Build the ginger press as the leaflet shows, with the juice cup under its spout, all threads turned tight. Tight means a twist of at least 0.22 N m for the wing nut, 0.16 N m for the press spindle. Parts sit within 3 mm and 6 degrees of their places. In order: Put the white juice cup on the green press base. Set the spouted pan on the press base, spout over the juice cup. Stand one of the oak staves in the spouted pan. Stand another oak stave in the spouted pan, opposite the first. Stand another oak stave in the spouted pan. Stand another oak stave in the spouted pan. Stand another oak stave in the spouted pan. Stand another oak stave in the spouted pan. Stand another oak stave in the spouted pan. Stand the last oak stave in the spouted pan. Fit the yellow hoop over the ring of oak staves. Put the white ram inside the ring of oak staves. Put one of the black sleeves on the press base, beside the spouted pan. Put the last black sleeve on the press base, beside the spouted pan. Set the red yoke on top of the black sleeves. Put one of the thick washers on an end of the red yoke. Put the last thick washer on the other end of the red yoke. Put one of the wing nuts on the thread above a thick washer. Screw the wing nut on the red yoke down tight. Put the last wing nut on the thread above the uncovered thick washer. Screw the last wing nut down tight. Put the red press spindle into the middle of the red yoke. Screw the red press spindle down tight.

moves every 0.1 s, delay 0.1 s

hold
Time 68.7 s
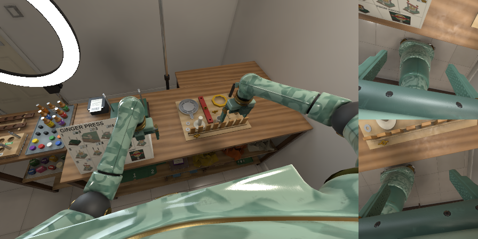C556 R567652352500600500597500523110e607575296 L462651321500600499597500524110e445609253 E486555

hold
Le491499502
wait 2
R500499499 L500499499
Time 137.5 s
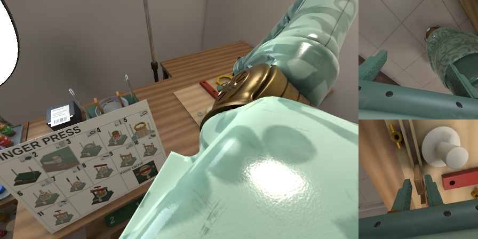C551 R562633369500600500454500589025e576514338 L439663165501600499546500589110e457573105 E437551

R500500500500500500474
hold
hold
hold
hold
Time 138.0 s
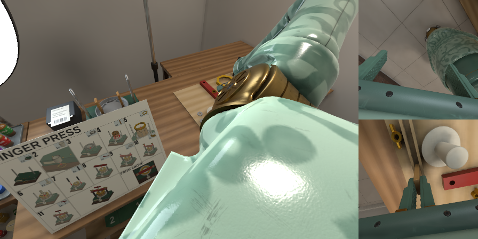C551 R562633369500600500454500589008e576514338 L439663165501600499546500589110e457573105 E437551

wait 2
Re509505494
Re515509490
Re514509491
Re512508492
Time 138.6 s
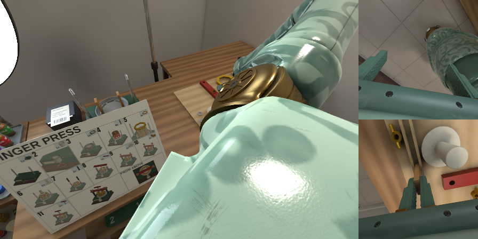C551 R562633369500600500454500589008e579516335 L439663165501600500546500589110e456573105 E437551

R500495500
R500488500
R495484498499499500500e505492491
R488484496499496500500
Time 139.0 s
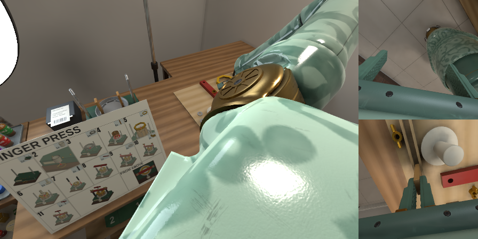C551 R562630369500600500454500589008e583516332 L439663165501600499546500589110e457573105 E437551

R474482495500494500500
R460479494500493500500
R452478494500493500500
R449479495500492501500
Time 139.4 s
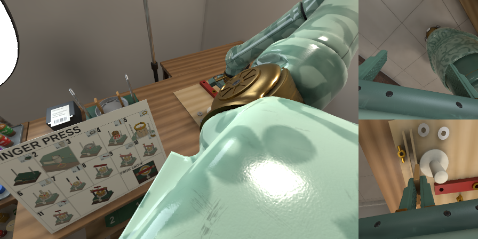C551 R549621367501600500446500584008e582512331 L439663165501600499546500589110e457573105 E437551

R448481496500492501500
R448482498499493500500e488509516
R447482500499493500500
R447482501500492501500
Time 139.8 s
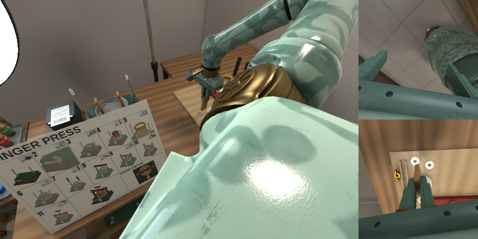C551 R526612366501600500437501578008e577513337 L439663165501600499546500589110e457573105 E437551

R447483501500492501500
R447483502500493501500
R447484503500493501500
R447484503500493500500
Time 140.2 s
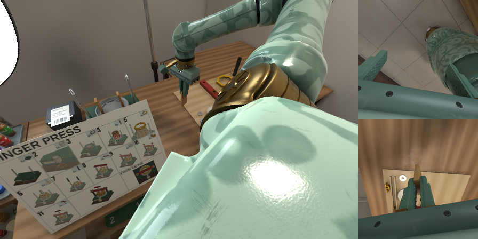C551 R503605367500600499428501570008e569521346 L439663165501600499546500589110e457573105 E437551

R446484503501493500500
R447486504501493501500e458568518
R447487505500493501500e447558513
R445486505501492500500e439540509
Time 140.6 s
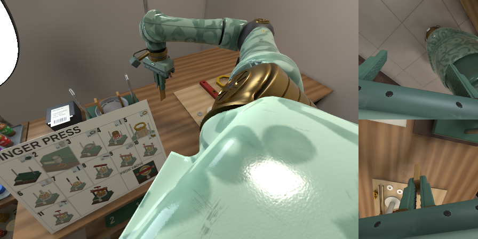C551 R479599368500600499421500562008e554547356 L439663165501600499546500589110e457573105 E437551

R444486504501492500500
R445487504501492500500
R446489504501492500500
R446490504501492500500
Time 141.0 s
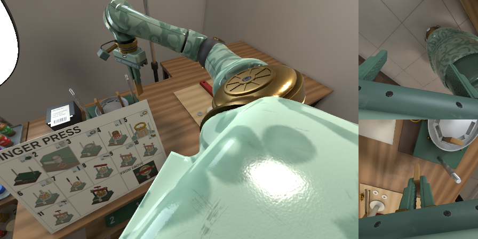C551 R455593370500600499414501552008e527559359 L439663165501600499546500589110e457573105 E437551

R445492505501492501500e442493490
R444494505502492501500e442495483
R446499504502492501500e441497477
R448505502501492501500
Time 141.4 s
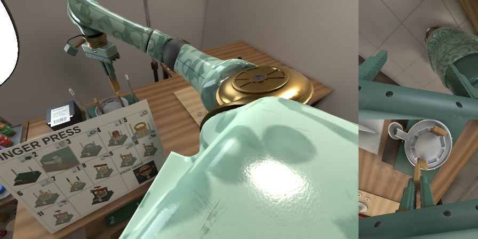C551 R431590372500600499409501541008e500557354 L439663165501600499546500589110e457573105 E437551

R455514501501493501500
R464523501502494501500
R475530502502496501500
R485535502502498501500
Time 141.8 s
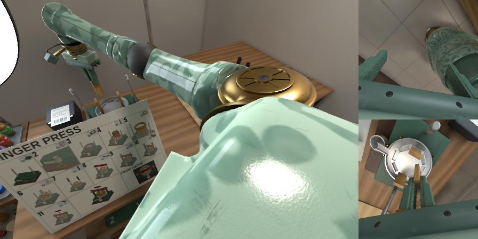C551 R413598372500600498405501532008e478555341 L439663165501600499546500589110e457573105 E437551

R493531503502499501500
R498522503
R500512503
hold
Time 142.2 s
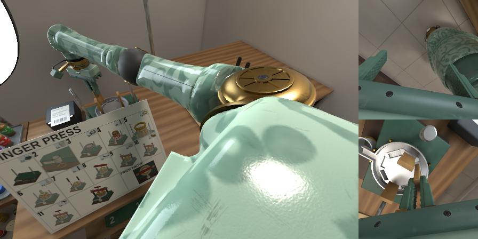C551 R410610372500600499405500531008e473556336 L439663165501600499546500589110e457573105 E437551

hold
hold
hold
R501500500
R502502499
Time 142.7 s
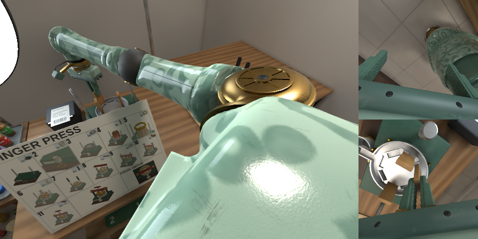C551 R410610373500600500405500531008e473556336 L439663165501600499546500589110e457573105 E437551

R502503499500499499500
R502504500
R501504499
R501506499
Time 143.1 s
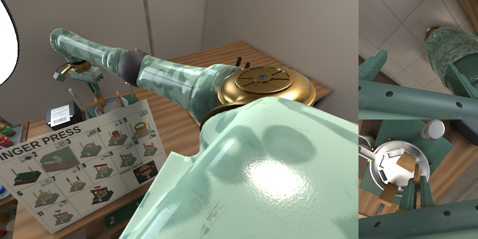C551 R411612372501600500405501530008e473557336 L439663165501600499546500589110e457573105 E437551

R501505500
R500505500
R500505500
R500504500
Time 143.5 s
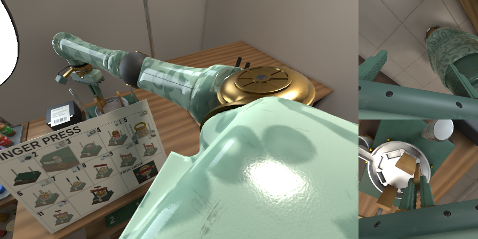C551 R411615372501600500405501530008e473558336 L439663165501600499546500589110e457573105 E437551

R500504500
hold
hold
R501500500500500500510
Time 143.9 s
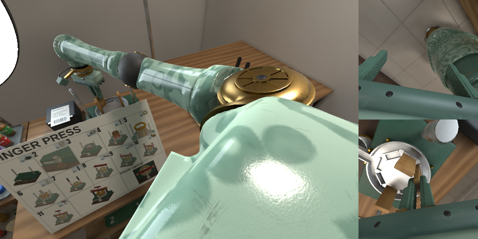C551 R411616372501600500405501530008e472558335 L439663165501600499546500589110e457573105 E437551

hold
hold
hold
R500497500
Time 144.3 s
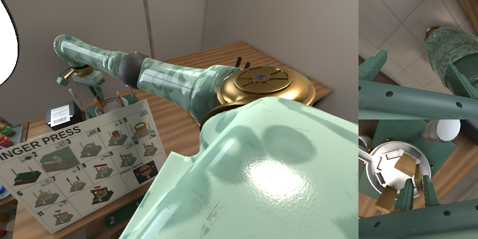C551 R411616372501600500405501530018e473559335 L439663165501600499546500589110e457573105 E437551

R500489500
R501482499
R506481499500501500500
R515484498500503500500
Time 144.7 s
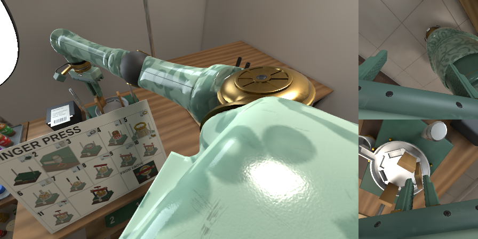C551 R411611372501600500405500530018e474558336 L439663165501600500546500589110e457573105 E437551

R530489496500505500500
R542492495500505500500
R551493495499506500500
R555494494499507500500
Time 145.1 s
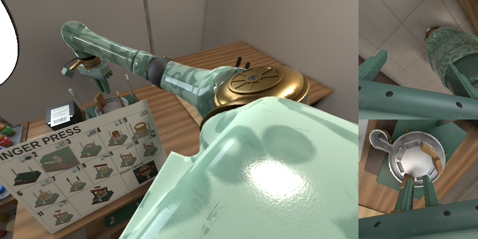C551 R425606370500600501407499536018e489566345 L439663165501600500546500589110e457573105 E437551

R557496494499507499500
R558498495499506499500
R558499496498507499500
R557500497498508499507
